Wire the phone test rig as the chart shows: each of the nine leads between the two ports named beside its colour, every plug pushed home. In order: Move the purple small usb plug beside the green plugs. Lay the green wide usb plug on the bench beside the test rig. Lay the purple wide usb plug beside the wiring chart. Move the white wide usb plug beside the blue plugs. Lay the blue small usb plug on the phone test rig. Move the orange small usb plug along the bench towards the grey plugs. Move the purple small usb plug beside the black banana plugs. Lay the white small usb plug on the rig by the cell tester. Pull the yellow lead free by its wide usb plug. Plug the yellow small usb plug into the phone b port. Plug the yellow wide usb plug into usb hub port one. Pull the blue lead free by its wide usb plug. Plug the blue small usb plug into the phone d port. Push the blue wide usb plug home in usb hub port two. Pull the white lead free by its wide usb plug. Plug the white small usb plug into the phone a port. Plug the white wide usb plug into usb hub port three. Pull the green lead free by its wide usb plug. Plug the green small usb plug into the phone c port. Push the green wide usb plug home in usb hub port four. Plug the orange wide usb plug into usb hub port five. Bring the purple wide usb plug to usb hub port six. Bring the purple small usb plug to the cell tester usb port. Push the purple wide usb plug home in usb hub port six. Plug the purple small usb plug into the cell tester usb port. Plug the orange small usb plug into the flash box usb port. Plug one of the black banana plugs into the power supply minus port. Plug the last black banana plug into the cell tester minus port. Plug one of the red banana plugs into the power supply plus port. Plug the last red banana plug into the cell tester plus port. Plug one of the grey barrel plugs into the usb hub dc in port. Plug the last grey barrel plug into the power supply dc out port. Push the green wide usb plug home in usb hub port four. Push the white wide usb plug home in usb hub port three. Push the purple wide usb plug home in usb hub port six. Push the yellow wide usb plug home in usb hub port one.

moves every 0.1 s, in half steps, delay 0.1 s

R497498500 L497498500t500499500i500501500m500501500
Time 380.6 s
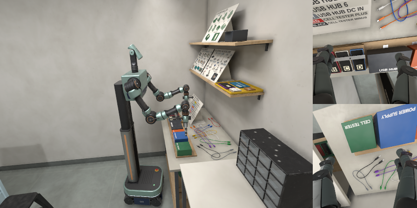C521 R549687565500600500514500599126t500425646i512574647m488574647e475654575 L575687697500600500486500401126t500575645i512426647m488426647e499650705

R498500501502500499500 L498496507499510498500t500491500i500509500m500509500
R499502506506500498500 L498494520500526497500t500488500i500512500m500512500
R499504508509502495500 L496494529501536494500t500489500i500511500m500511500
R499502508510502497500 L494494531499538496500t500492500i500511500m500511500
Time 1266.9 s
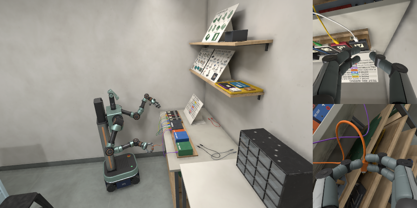C521 R468779629585517451458577452005t500488628i512509630m488510631e348767620 L495712781572569494516492598018t500518645i512483646m488483647e412737771

hold
R500498500500502500500
hold
hold
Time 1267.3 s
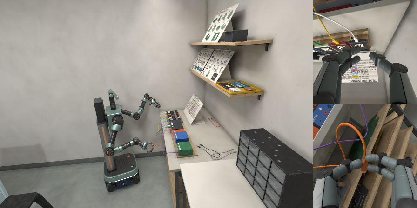C521 R468778628584518450456578455005t500488628i512509630m488510631e349767618 L495712781572569494516492598018t500518645i512483646m488483647e412737771

hold
hold
R498492501 L498494501
R498484501e502486499 L498484501e500486500
R497474500e500474500 L497474500e500476500
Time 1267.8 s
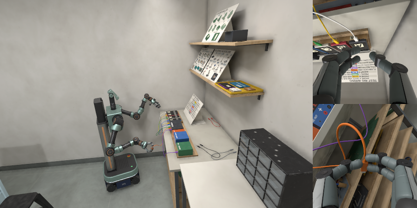C521 R468778628584519449456578456005t500488628i512509630m488510631e350767618 L495711781572569494516492598018t500518645i512483646m488483647e412737771

R497464500e500464500 L497464500e500466500
R497458500e502462499 L497458500e501460502
R498448501e503458495 L498448501e503452503
R498446501e503456495 L497446503e503450503
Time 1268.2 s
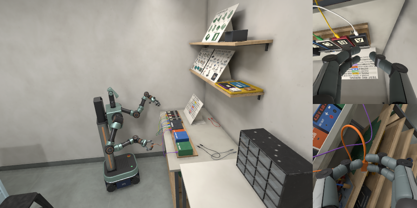C521 R468770628584519449456578456005t500488628i512509630m488510631e350761618 L495703781572569494516492598018t500518645i512483646m488483647e412730771

R498452501e502458499 L496454501e501456502
R498452501e502458499 L497454500e501456502
R498456501e501460502 L498458501e500460500
R500458500e500460500 L498458501e500460500
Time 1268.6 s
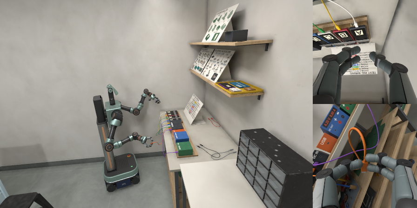C521 R468760628584519450456578456005t500488628i512509630m488510631e350751617 L495693781572569494516492598018t500518645i512483646m488483647e412720772

R500456500e502458499 L498458501e500458500
R498456501e500456500 L497456500e500458500
R497454500e498458501 L497456500e500458500
R497456500e498458501 L496456501e500458500
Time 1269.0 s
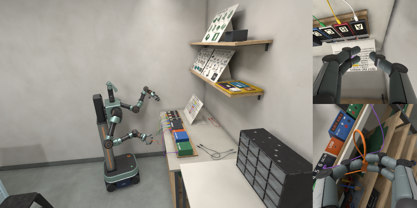C521 R468751628584519450456578456005t500488628i512509630m488510631e350742617 L495685781572570494516492598018t500518645i512483646m488483647e412712772

R498456501e500458500 L496456501e500458500
R498458501e500458503 L498458501e498460501
R498456501e500458500 L498456501e500458500
R498454501e502458499 L498454501e501456502
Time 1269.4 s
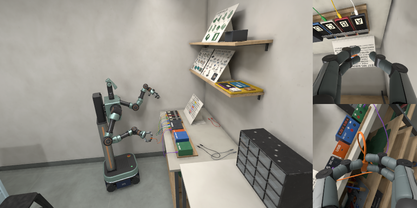C521 R468742628584519450456578456005t500488628i512509630m488510631e350733617 L495676781572569494516492598018t500518645i512483646m488483647e412703772

R498456501e500458500 L496456501e500458500
R497454500e500458500 L496456501e500458500
R497454500e500458500 L497456500e500458500
R498454501e500458500 L498454501e501456502
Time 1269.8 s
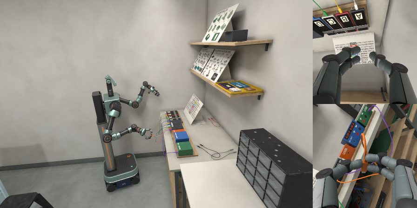C521 R468733628584519450456578456005t500488628i512509630m488510631e350724617 L495666781572569494516492598018t500518645i512483646m488483647e412694772

R498458501e500458503 L498458501e500458500
R498454501e500456500 L498454501e500456500
R498454501e500456500 L497454500e500456500
R497458500e498458501 L496458501e500460500
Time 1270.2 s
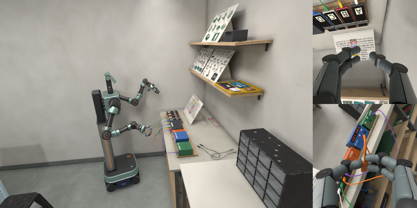C521 R468724628584519450456578456005t500488628i512509630m488510631e350715617 L495658781572569494516492598018t500518645i512483646m488483647e412685772

R497464500e497460505 L496464501e497464500
R498474501e496468508 L497474500e496472498
R498484501e498482504 L497484500
hold
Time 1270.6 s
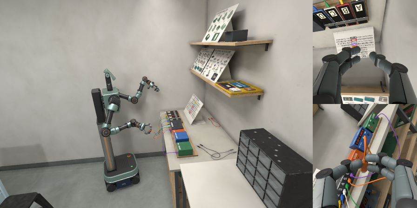C521 R468718628584519450456578456005t500488628i512509630m488510631e349707618 L495651781572570494516492598018t500518645i512483646m488483647e412677771

hold
hold
hold
L497496503
hold
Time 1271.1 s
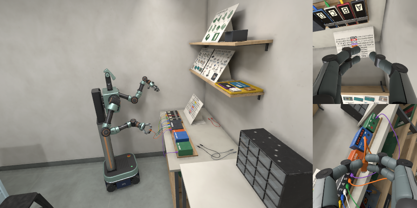C521 R468718628584519450456578456005t500488628i512509630m488510631e349706618 L495651781572570494516492598018t500518645i512483646m488483647e412677771

R520506496511506501500
R551516489524512504500
R565518485531516506500
R561518486532518507500
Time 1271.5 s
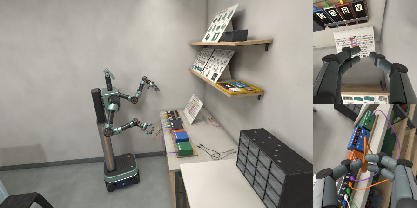C521 R475720627581525447453582467005t500488628i512509630m488510631e356708617 L495651781572569494516492598018t500518645i512483646m488483647e412676771

R554514489533520509500
R545510491532518507500
R540508492530518508500
R539506494530518508500
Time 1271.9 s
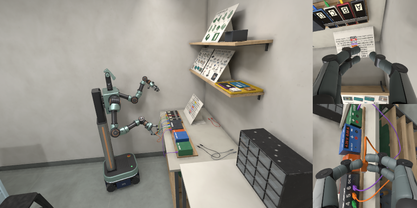C521 R486724624572542445446584493005t500488628i512509630m488510631e374710616 L495651781572569494516492598018t500518645i512483646m488483647e412676771

R536504496533520509500
R531504497530520508500
R527502498530520508500
R524500498530520508500
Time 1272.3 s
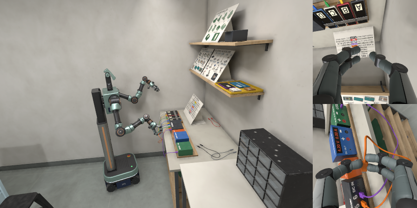C521 R493727623561559447441578520005t500488628i512509630m488510631e389709616 L495651781572570494516492598018t500518645i512483646m488483647e412676771

R523500499529520510500
R521500501530520511500
R518498500530520511500
R516496500529522510500
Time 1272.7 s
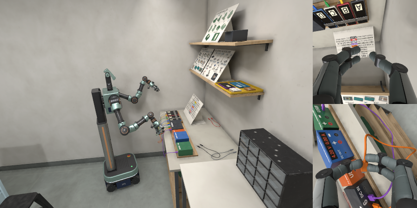C521 R498728623548574453441567545005t500488628i512509630m488510631e401706615 L495651781572569494516492598018t500518645i512483646m488483647e412676771

R514496501529522510500
R514496501529522510500
R514496501529522510500
R513496503529522510500
